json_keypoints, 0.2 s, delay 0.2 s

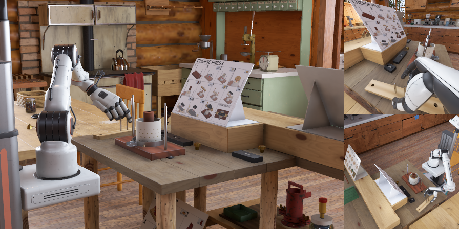R 605 424 82, 56 5 -83, 9 -100 0, 46, tips 21 20 176, 21 113 178, 9 62 106, -14 57 94, -30 55 84. Base. Camera -691 -1715 567, 59 79 -18, 80 -60 0
{"arm": {"points": [538.6, 418.3, 181.2, 602.5, 456.8, 81.6, 608.2, 390.9, 81.7], "thumb": [20.9, 19.8, 176.1], "index": [21.4, 112.9, 177.8], "middle": [8.9, 61.6, 105.5], "ring": [-14.3, 56.7, 93.8], "little": [-30.3, 55.3, 84.3]}, "base": [0.0, 0.0, 0.000]}

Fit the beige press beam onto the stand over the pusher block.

{"arm": {"points": [538.0, 417.5, 159.8, 601.9, 456.4, 60.3, 607.8, 390.2, 60.4], "thumb": [21.0, 19.5, 176.1], "index": [21.5, 113.1, 177.8], "middle": [8.9, 61.4, 104.8], "ring": [-14.4, 57.6, 93.0], "little": [-30.5, 56.1, 84.1]}}
